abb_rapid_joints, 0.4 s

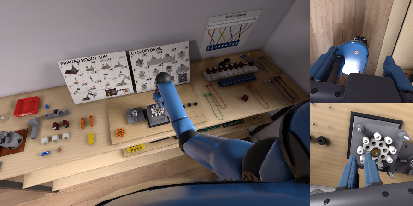R joints -4 21 80 0 -101 -16, 564 -183 985, 0 0 -100, -34 94 0, 16. L joints 86 -2 115 0 -113 0, 102 547 1012, 0 1 -100, 100 -8 0, 94. Torso joints 845. Base. Head -15 57. Camera 98 -18 1758, 53 -14 -84, -26 -97 0
T_ROB_R: MoveAbsJ [-3.8,21.3,79.6,0.0,-100.9,-16.2], vmax, fine, tool0;
T_ROB_R: g_MoveTo 15.8;
T_ROB_L: MoveAbsJ [86.2,-2.0,115.1,0.0,-112.7,-0.5], vmax, fine, tool0;
T_ROB_L: g_MoveTo 94.0;
Set_torso [845.0];
Set_base [0.0,0.0,0.0];
Set_head [-14.8,56.9];

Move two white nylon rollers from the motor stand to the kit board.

T_ROB_R: MoveAbsJ [-3.8,21.2,78.1,0.0,-99.3,-16.2], vmax, fine, tool0;
Set_base [0.0,0.1,0.0];
